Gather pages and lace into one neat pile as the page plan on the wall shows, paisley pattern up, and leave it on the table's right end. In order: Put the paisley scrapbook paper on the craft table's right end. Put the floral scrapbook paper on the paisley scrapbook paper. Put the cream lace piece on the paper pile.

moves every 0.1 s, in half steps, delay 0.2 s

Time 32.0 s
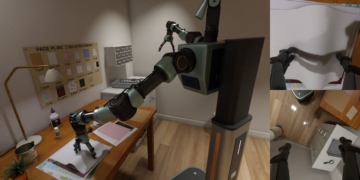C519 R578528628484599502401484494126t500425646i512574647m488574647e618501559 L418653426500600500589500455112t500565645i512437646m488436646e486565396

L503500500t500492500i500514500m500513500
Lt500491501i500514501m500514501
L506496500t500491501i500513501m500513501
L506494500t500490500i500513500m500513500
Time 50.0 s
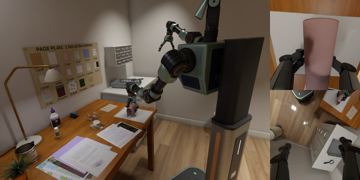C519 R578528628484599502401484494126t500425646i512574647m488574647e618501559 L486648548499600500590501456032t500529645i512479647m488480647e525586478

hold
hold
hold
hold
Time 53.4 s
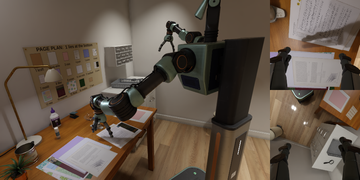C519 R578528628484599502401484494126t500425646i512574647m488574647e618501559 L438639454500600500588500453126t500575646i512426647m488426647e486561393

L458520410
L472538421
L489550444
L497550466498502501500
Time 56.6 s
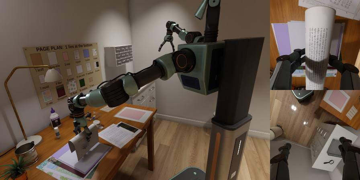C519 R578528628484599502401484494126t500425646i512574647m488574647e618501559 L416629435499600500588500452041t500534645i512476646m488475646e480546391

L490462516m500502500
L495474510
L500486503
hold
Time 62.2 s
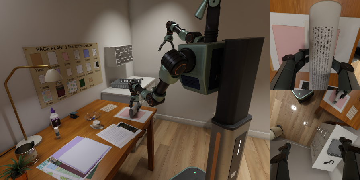C519 R578528628484599502401484494126t500425646i512574647m488574647e618501559 L492645545499600500589500455023t500525646i512486647m488485646e530590474

L505480496496500493500
L506470495494500490500
L508466494493500485500i500501500
L508464494493500482500t500499500
L506468495492500481500
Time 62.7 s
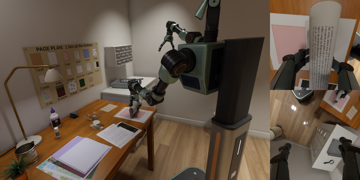C519 R578528628484599502401484494126t500425646i512574647m488574647e618501559 L493642544504600498589495455022t500525646i512486647m488486646e529589475

L505474496490500482500
L505478496490500482500m500501500
L505482496491500484500
L503484497494500487500
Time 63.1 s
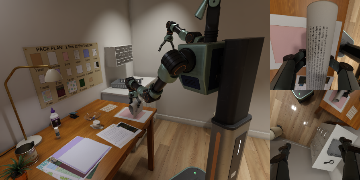C519 R578528628484599502401484494126t500425646i512574647m488574647e618501559 L494636543517598491588481456021t500524646i512487647m488486646e524584479

L503488497495500488500i500501500
L503492497
Lt500499500
L502496496500500500500
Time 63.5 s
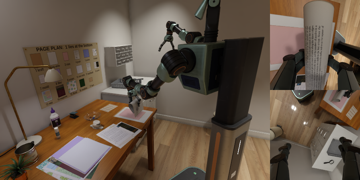C519 R578528628484599502401484494126t500425646i512574647m488574647e618501559 L495633543526595486585470457020t500524646i512487647m488487646e520580481

hold
Lm500501500
L500500500
L497508500501500502500
L494520502503500503500i500501500
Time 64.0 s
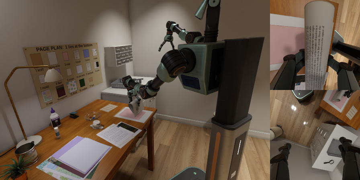C519 R578528628484599502401484494126t500425646i512574647m488574647e618501559 L495633543527595486585469457019t500523646i512488646m488487646e519580481

L488530502505500509500
L482532507507500515500t500499500
L481528508508500519500
L481520508510500521500
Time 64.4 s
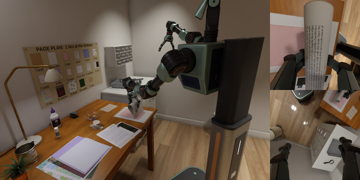C519 R578528628484599502401484494126t500425646i512574647m488574647e618501559 L493638544523596488586474457018t500523646i512488646m488488646e519580481

L480516507513500521500m500501500
L480512507511500519500
L480510507510500521500
L481506508510500521500
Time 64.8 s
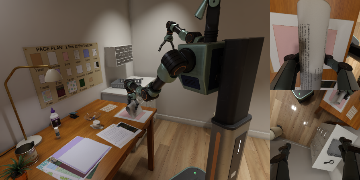C519 R578528628484599502401484494126t500425646i512574647m488574647e618501559 L489642546510599495589489455017t500523646i512488646m488488646e522583480

L482504507510500518500i500501500
L484504506509500516500
L490502503506500513500
L494500502505500509500t500499500
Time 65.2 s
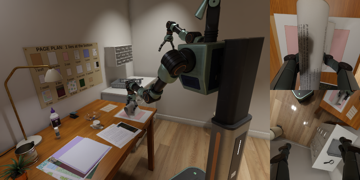C519 R578528628484599502401484494126t500425646i512574647m488574647e618501559 L484644548496600502589504455017t500523646i512489646m488489646e525586477

L497498500504500505500
hold
Lm500501500
hold
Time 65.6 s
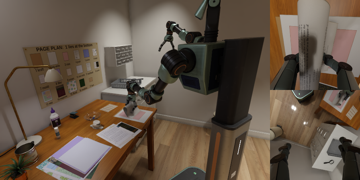C519 R578528628484599502401484494126t500425646i512574647m488574647e618501559 L483645549491599505589510455016t500522646i512489646m488489646e526587476

hold
Lt500510503i500488504m500488504
L502496499t500533505i500461506m500463506
L502494499t500547501i500448502m500446502
L502492499t500542496i500451496m500454497
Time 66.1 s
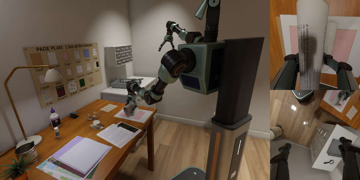C519 R578528628484599502401484494126t500425646i512574647m488574647e618501559 L483645549491599505589510455020t500524646i512487647m488487647e527588476

L500484497m500469494
L499476496i500485495
L489476478
L475480453i500498499
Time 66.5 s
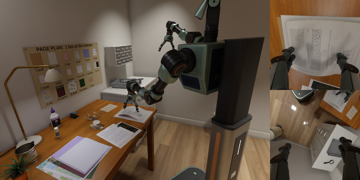C519 R578528628484599502401484494126t500425646i512574647m488574647e618501559 L483643549491599505589510455123t500572647i512432649m488433649e527587476

L461482423499500498500
L448482402
L444486390497500497500
L441492387t500499500
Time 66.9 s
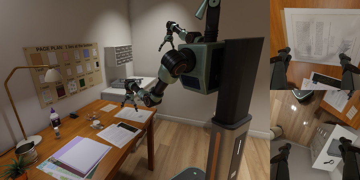C519 R579528628484599502401484494126t500425646i512574647m488574647e618501559 L478639541491599505589510455126t500576645i512426647m488427647e524591470

L442496389497500497500
L442498389
L444500390499500496500
L442502389
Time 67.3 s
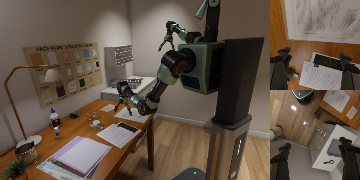C519 R578528628484599502401484494126t500425646i512574647m488574647e618501559 L466637518493600503589508455126t500575645i512426647m488427647e514595451

L442500389
L442500389499502498500
L441500387497502497500
L442500389497500497500
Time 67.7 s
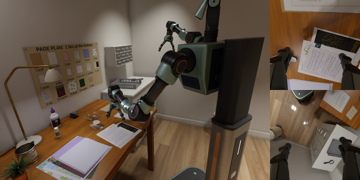C519 R578528628484599502401484494126t500425646i512574647m488574647e618501559 L454638496494600503589506455126t500575645i512426647m488427647e501591428

L444500390
L442500389500500497500
L444500388499500496500
L444500388
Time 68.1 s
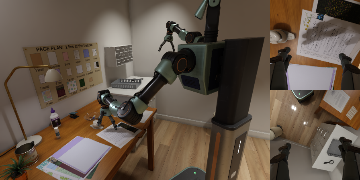C519 R578528628484599502401484494126t500425646i512574647m488574647e618501559 L442638473496600501589504454126t500575645i512426647m488427647e491578407

L444500388499500498500
L445502392499502498500
L450516401
L459534414499500498500
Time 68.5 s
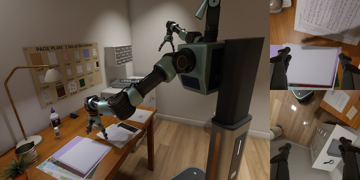C519 R578528628484599502401484494126t500425646i512574647m488574647e618501559 L430639450498600501589502454126t500575645i512426647m488427647e485561394

L472548440
L483554462
L494544484
L499532493
